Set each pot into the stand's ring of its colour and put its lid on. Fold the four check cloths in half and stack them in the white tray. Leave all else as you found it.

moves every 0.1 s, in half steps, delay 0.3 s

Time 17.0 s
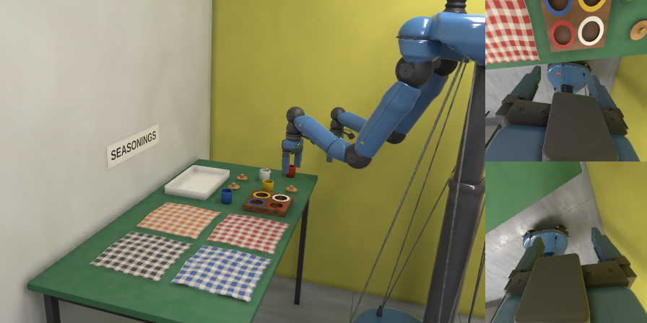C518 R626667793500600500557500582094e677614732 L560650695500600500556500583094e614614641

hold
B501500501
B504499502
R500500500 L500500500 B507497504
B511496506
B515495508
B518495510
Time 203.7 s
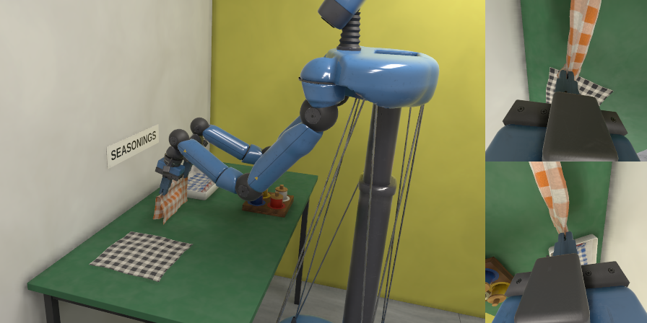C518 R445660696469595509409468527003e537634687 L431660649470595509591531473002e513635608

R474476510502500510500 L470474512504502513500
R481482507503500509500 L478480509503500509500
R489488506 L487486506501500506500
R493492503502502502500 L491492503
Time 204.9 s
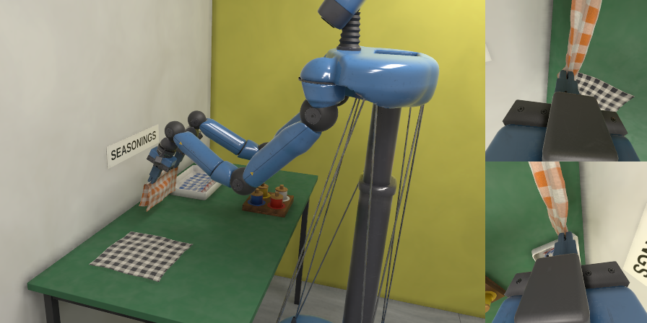C518 R436651700459590513414457527003e534630688 L421652652459590513586543473002e509631610

hold
hold
hold
hold
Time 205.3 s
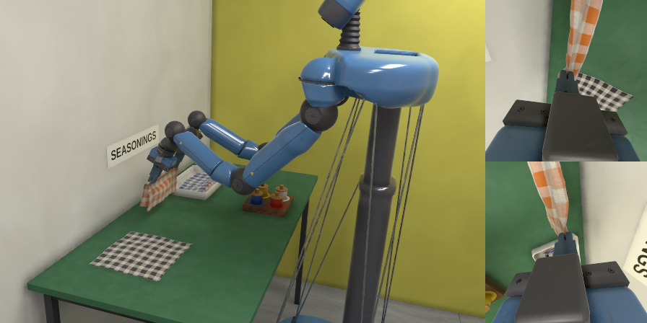C518 R436652700459590513414457527003e534630688 L421652652459590513586543473002e510631610

hold
hold
hold
hold
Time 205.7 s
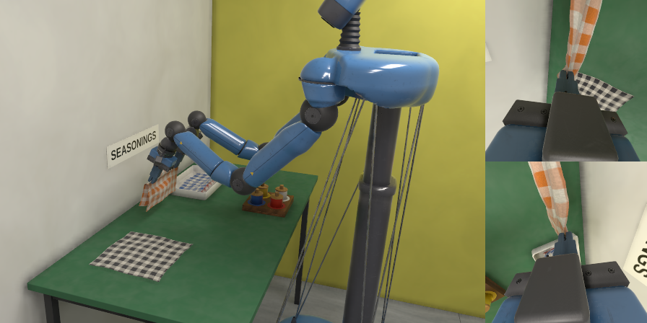C518 R436652700459590513414457527003e534630688 L422652652459590513586543473002e510631610

hold
hold
hold
hold
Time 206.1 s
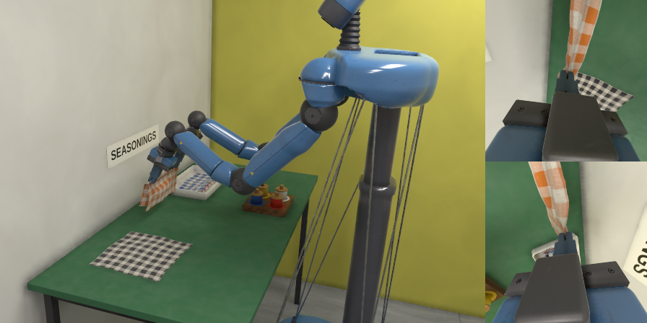C518 R436652700459590513414457527003e534630688 L422652652459590513586543473002e510631610

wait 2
B500498500
B500492500
B500482500
B500473501
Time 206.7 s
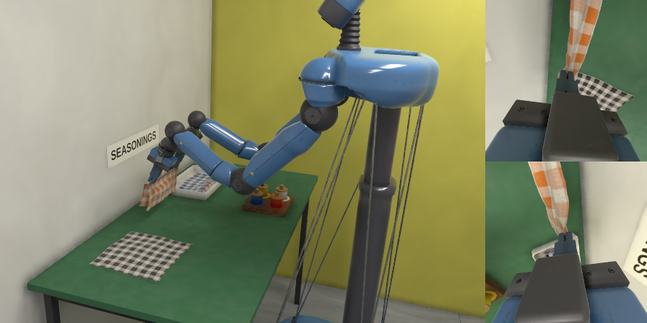C518 R436652700459590513414457527003e534630688 L422652653459590513586543473002e510631610

B500465501
B500457500
B501450500
B501446501
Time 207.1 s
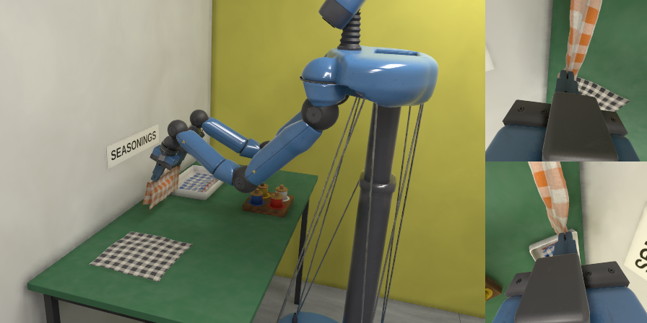C518 R439651709459590513414457527003e537630698 L425652662459590514586543473002e513631620

B500442501
B500439501
B501437501
L502498500 B501437501
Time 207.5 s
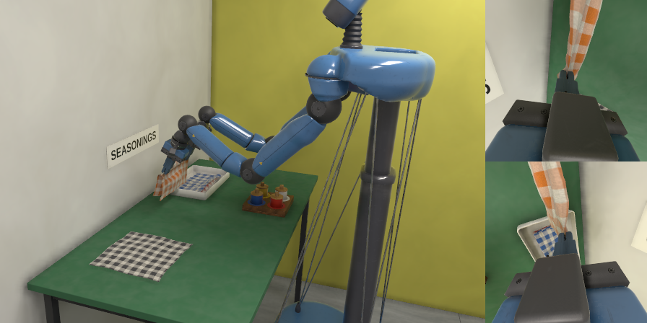C518 R446652733459590513414457527003e544630721 L432652685459590513586543473002e520631643

B500438501
B500441501
B500445501
B501450501
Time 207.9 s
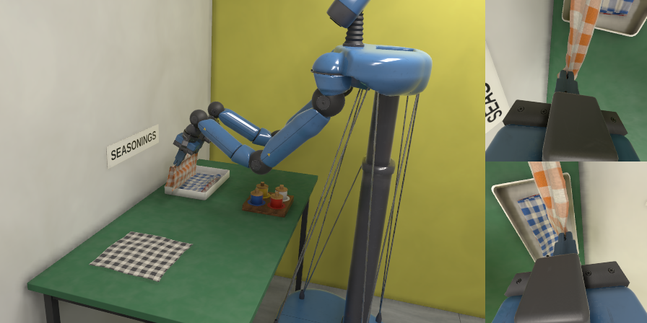C518 R454652760459590512414457527003e552630748 L440652712459590513586543473002e528631670

B501455500
B500462500
B500470500
B500479501
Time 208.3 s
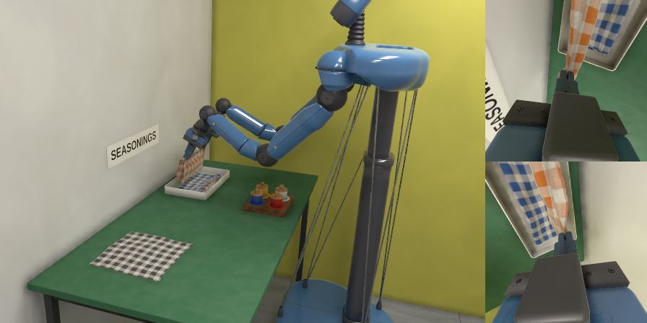C518 R461651781459590512414457526003e558630769 L447651733459590513586543473002e535631691

B500488500
hold
hold
hold
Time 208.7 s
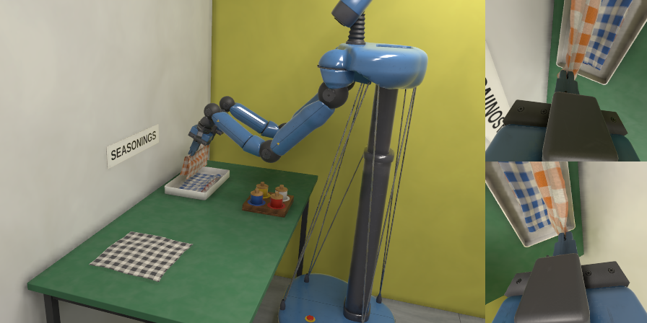C518 R464652791458590512414457526003e561630778 L449651743459590513586543473002e537631700

hold
hold
hold
hold
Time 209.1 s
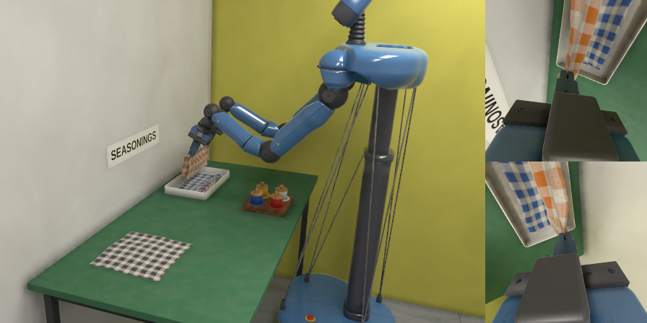C518 R463652790459590512414457526003e561630779 L449652742459590513586543473002e538631701

hold
hold
hold
hold
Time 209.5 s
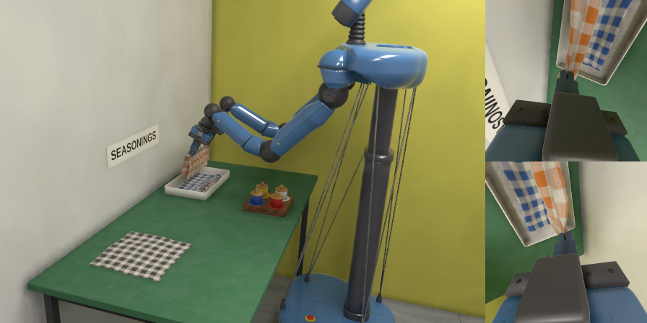C518 R464652791459590512414457526003e561630779 L449652743459590513586543473002e538631701

hold
hold
R498500500 L498500500
R496502501 L494502501
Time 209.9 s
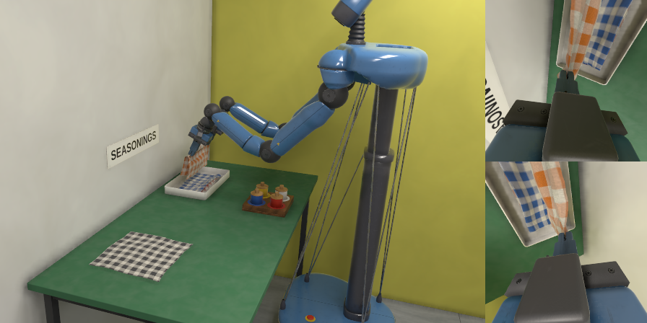C518 R464652790459590512414457526003e561630779 L449652743459590513586543473002e538631701

R490504502 L490504502
R485506504 L485508504
R481510505 L479510505
R477512507 L473512506
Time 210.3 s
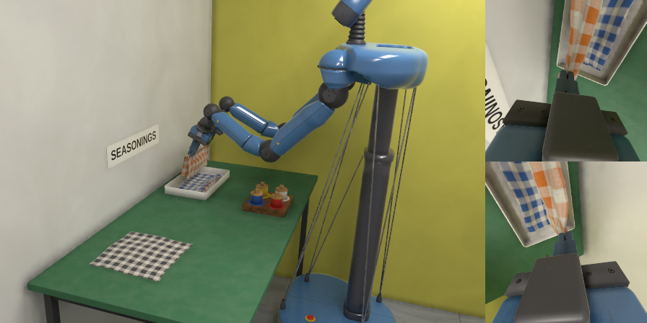C518 R463652791459590512414457526003e561630779 L448652743459590513586543473002e537631701

R472512508 L470512508
R472514508502502500500 L470514508
R475516506 L472514508500500502500
R475516506 L475516506
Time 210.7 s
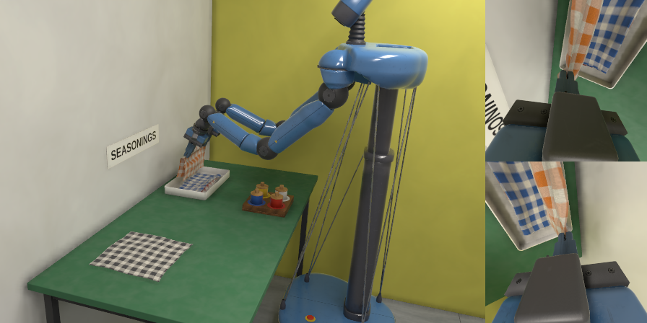C518 R458654792459590512414457526003e558628780 L443655744459590513586543473002e535628702

R479520507 L477520505
R483524503 L483524503
R494528501 L494526501
R502528498 L502528498
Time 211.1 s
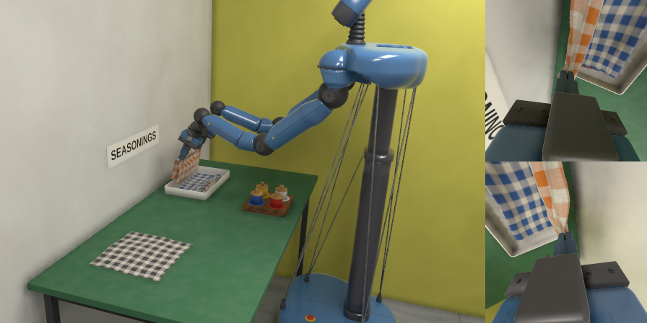C518 R451659793459590513414457527003e554622780 L436659746459590513586543473002e530624703

R513528496 L513528496
R521522495 L521524493
R525520494 L526520492
R528520492 L526518492
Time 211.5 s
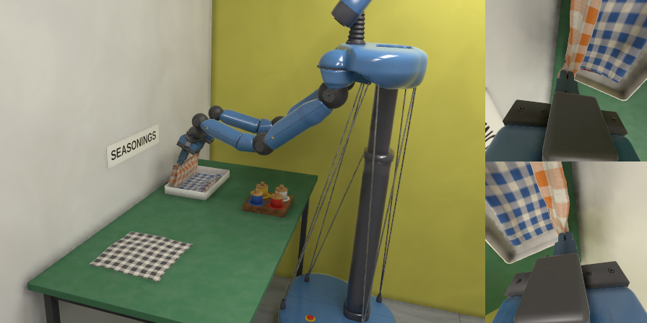C518 R451665793459590513414457527003e554623780 L436665746459590513586543473002e530624703

R526520492 L526520492
R526522492 L526522492
R523522493 L523522493
R523522493 L523524493
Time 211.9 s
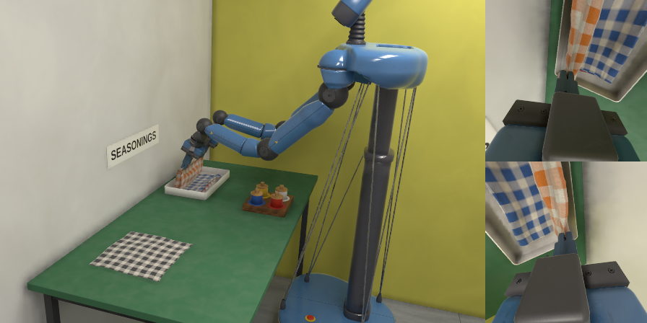C518 R456670792459590513414457527003e559628779 L441670744459590513586543473002e535629701

R523524493498500498500 L523524493500502498500
R523524493 L523522493
R523524493 L523524493
R523522493 L521524493498500500500
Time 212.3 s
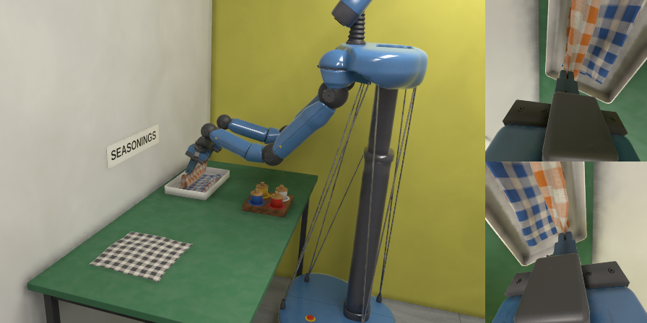C518 R461675790459590513414457527003e564633779 L447675743459590513586543473002e540634699

R521522493500500498500 L524524492498500498500
R521524493 L523522493
R523524493 L523524493
R523522493 L521522493
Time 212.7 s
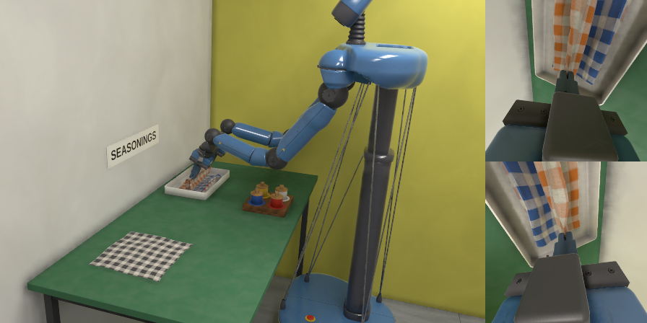C518 R467680789460591512413458527003e569637778 L451680741460591513586542472002e545638697

R523522493 L524522492
R523520493500500498500 L524520492
R521516493 L521516493500498498500
R519510495 L517510495
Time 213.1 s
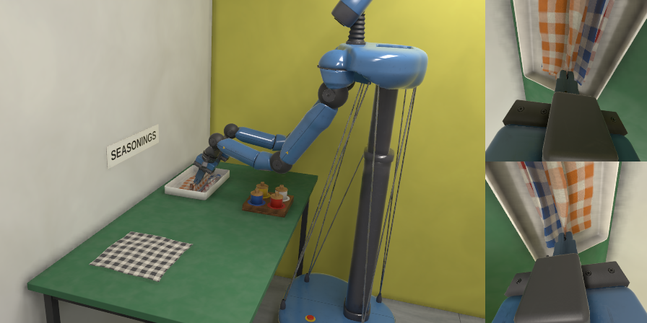C518 R471685787460591513413458527003e574640777 L457685740461591513587541472002e549641695

R513506496 L513506496
R509504497 L507504497
hold
L502500500
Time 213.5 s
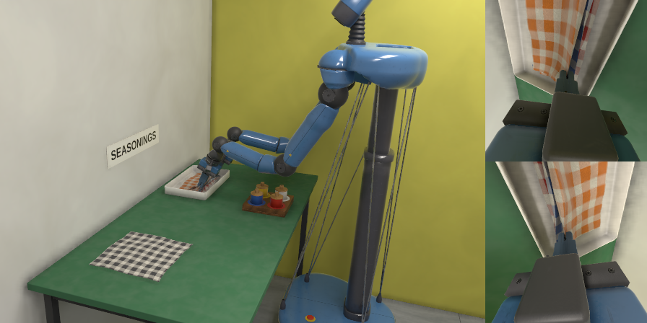C518 R476689786461591513413459527003e578643777 L461689739461591513587541473002e553644693

hold
hold
hold
R500500500500500500521 L500498500500502500522
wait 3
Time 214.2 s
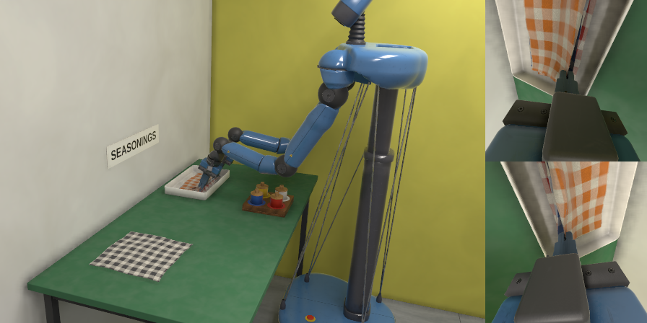C518 R477689786461591513413459527003e579643777 L462689739461591513587541473002e554644693

hold
hold
hold
hold
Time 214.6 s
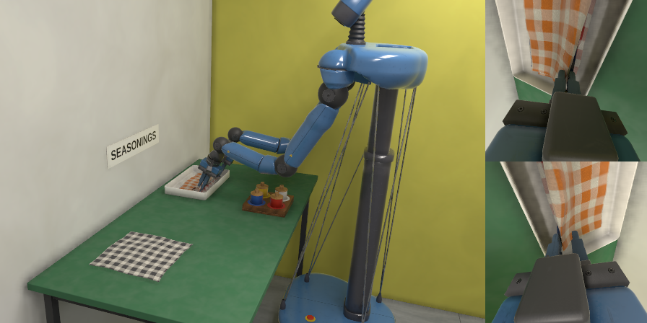C518 R476689786461591513413459527024e579643777 L462689739462591513587541472015e554644693

R502494498 L502496498
R504490499 L504492499
R509482497 L509482497
R513474496498500500503 L513474496498498500503
R515464492 L515464492
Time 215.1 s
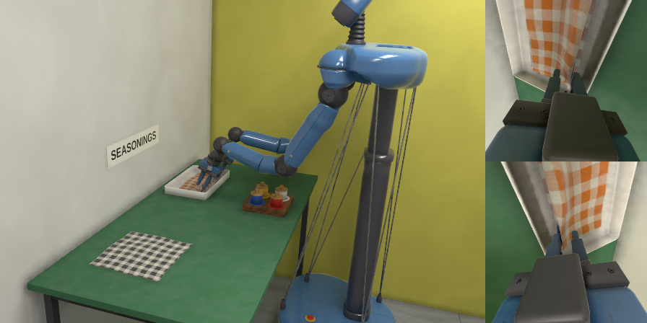C518 R477688786461591513413459527024e579643777 L462688738461591513587541472024e554644693

R516458488499502496506 L516458488498500498505
R508462477496502489500 L508464477496500489500
R497470465493500481505 L497472465493500481504
R492478460493500477500 L490478458493500477500
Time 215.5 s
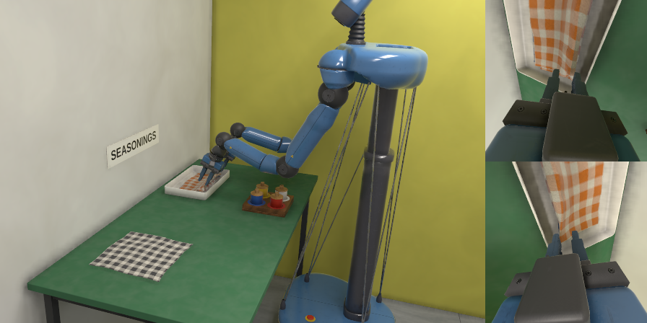C518 R480681784462592512412461528029e580644776 L465681737462592512587540472029e556645692

R490482458493500477503 L488482458493500477503
R492484458491502478500 L488482460493502479500
R494482461491502478503 L492482460491502478503
R494480463493500479500 L494482463491500478500
